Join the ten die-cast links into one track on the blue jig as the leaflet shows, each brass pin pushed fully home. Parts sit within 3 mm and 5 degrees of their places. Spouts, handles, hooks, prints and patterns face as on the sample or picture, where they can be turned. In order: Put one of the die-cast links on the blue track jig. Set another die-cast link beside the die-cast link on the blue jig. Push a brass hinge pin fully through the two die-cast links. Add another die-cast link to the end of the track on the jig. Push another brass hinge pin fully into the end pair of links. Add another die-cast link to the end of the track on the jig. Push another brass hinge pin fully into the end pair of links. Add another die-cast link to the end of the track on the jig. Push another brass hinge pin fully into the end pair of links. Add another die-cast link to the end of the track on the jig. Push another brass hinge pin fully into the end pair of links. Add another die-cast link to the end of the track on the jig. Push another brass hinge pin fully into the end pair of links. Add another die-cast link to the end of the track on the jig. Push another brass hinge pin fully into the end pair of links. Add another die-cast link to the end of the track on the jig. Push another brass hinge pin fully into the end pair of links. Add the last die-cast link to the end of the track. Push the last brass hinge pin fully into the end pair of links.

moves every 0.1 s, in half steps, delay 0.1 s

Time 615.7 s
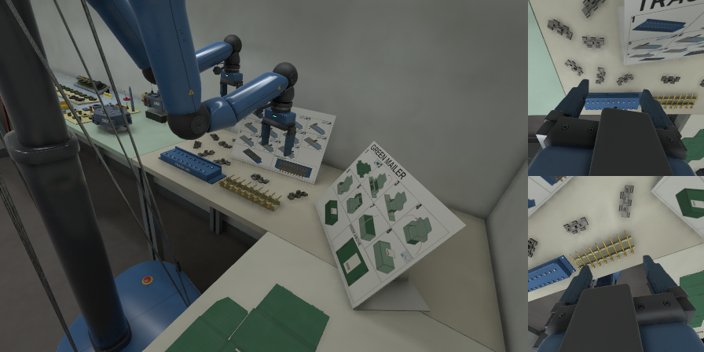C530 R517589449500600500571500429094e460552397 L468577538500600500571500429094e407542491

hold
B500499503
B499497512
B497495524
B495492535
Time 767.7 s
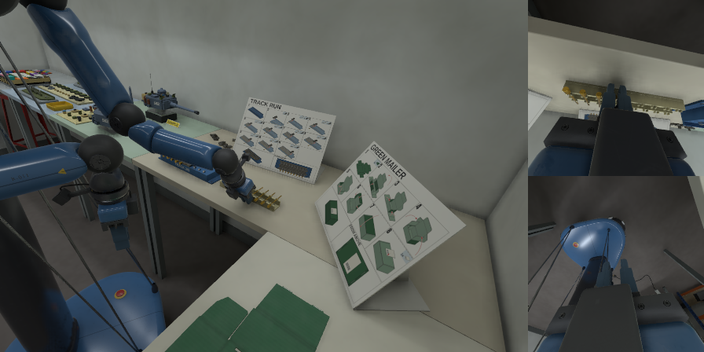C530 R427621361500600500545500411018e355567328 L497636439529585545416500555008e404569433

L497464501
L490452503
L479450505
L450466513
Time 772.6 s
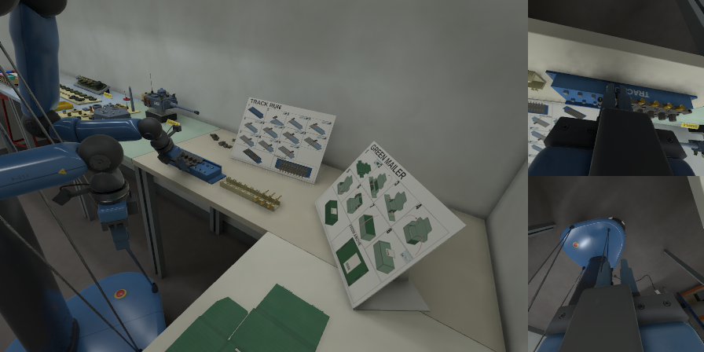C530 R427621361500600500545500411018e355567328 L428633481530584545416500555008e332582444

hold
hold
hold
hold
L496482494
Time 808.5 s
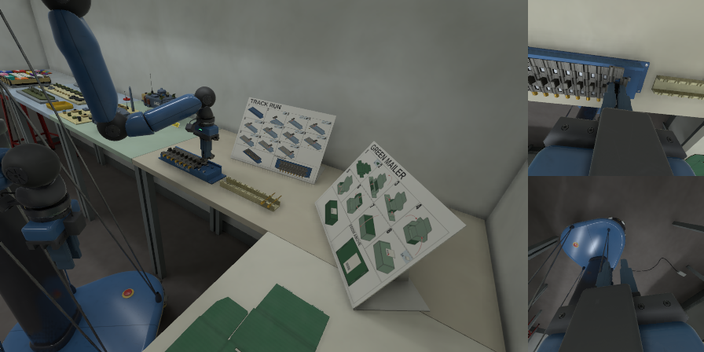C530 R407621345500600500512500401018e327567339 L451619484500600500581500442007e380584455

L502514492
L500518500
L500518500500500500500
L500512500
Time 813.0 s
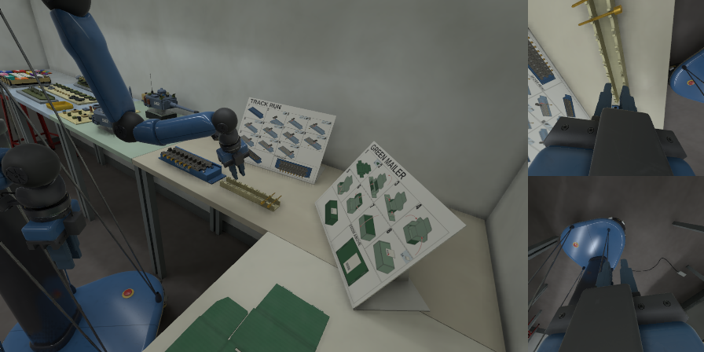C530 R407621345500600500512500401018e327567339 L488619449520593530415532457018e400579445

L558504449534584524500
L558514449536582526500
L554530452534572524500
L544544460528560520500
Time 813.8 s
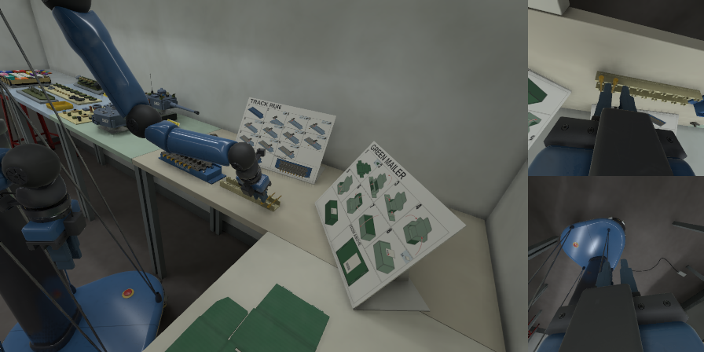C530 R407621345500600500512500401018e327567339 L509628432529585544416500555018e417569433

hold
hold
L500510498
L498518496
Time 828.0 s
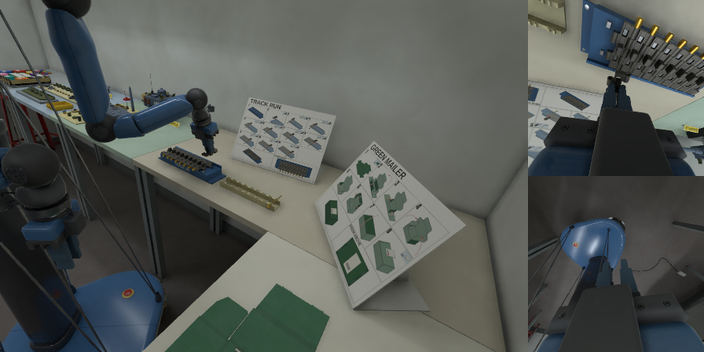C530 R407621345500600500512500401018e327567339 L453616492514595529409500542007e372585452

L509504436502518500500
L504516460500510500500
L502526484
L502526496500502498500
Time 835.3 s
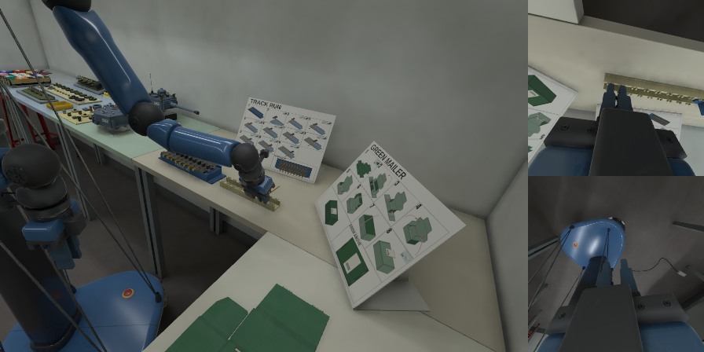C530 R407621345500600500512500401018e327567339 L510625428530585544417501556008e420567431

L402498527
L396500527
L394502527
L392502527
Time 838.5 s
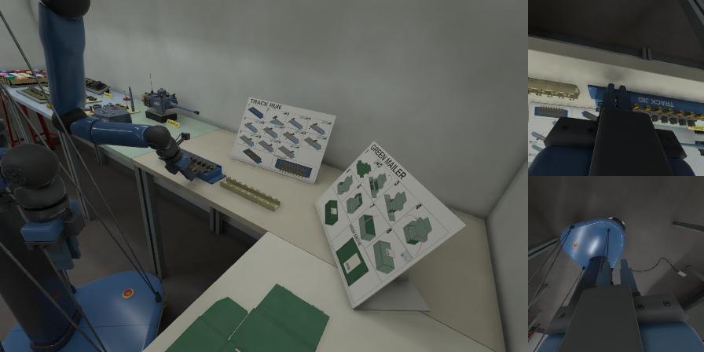C530 R407621345500600500511500401018e327567339 L441633465529585545416500555008e346582455

L520498530
L516498524
L512500518
L508500512
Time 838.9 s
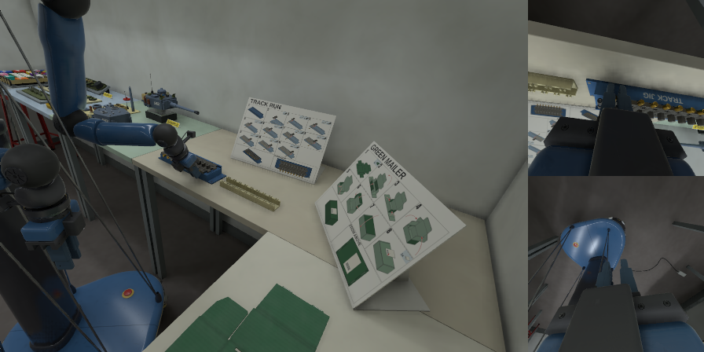C530 R407621345500600500512500401018e327567339 L444633470529585545416500554008e348583453

hold
hold
hold
L504500506
L502500502502500500510
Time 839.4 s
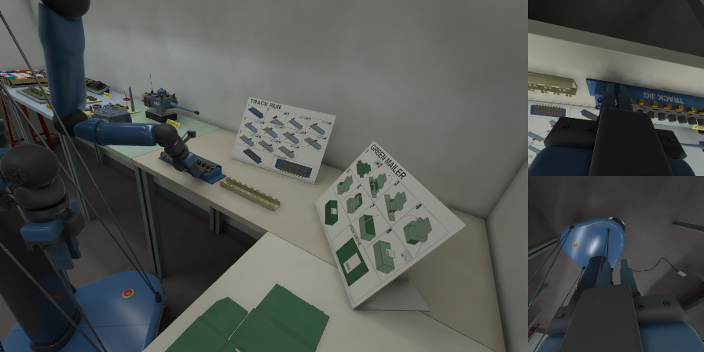C530 R407621345500600500512500401018e327567339 L444633470529585545416500555008e348583452

L502500502500500500509
hold
hold
hold
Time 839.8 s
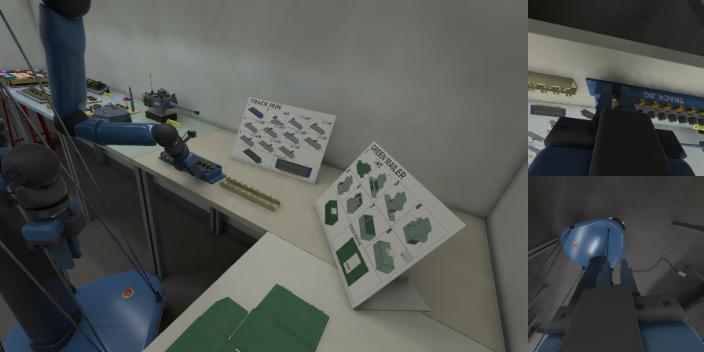C530 R407621345500600500512500401018e327567339 L445633470529585545416500555017e348583453

hold
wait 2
R500500500500500500540 L496484494
R500500500500500500540 L490468486
R500500500500500500540 L486464480
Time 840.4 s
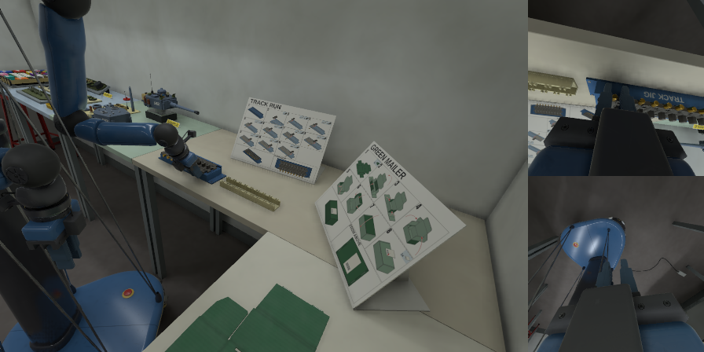C530 R407621345500600500512500401018e327567339 L444632470529585545416500554017e348583453

R500500500500500500540 L484464476500500500540
R500498500500500500540 L474462460500500500540
R500498500500500500540 L464460446500500500540
R500500500500500500539 L468466452500500500540
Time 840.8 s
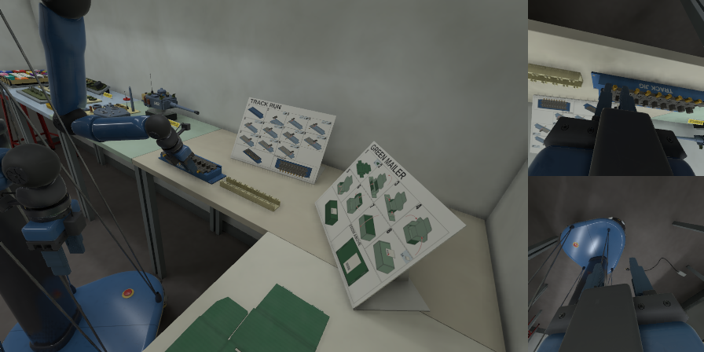C530 R407621345500600500512500401055e327567339 L440623463529585545416500555017e346582456

L478478468500498500540
L488490484500498500540
L496498494500500502540
L500500498500500502537
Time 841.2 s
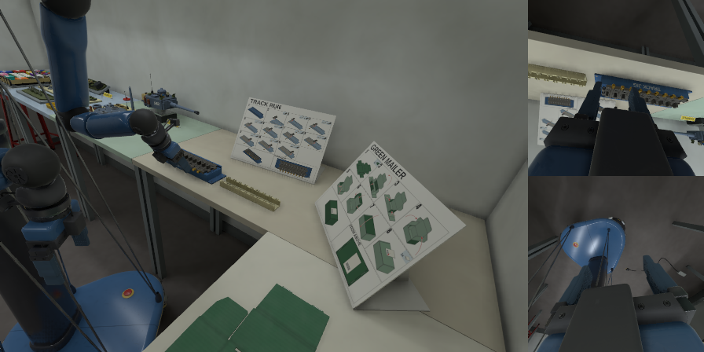C530 R407621345500600500512500401094e327567339 L435618456529584545416500554057e346582460

L500500500500500500500
hold
hold
hold
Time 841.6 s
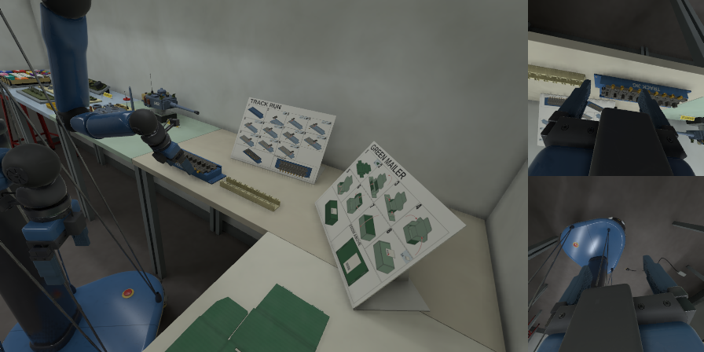C530 R407621345500600500512500401094e327567339 L435618456528584545416499554094e346582460

hold
hold
hold
hold
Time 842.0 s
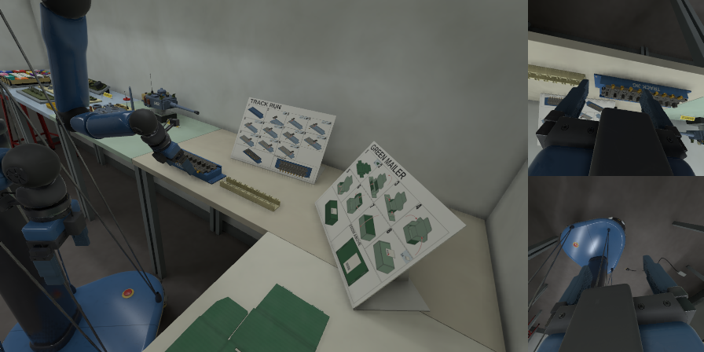C530 R407621345500600500512500401094e327567339 L435618456529584545416499554094e346582460

hold
hold
hold
hold
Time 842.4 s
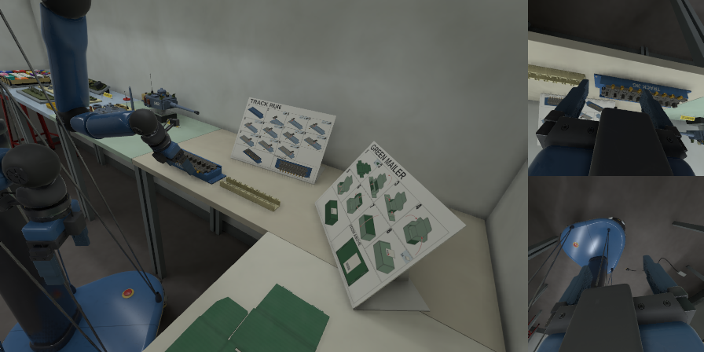C530 R407621345500600500512500401094e327567339 L435618456529584545416499554094e346582460

done
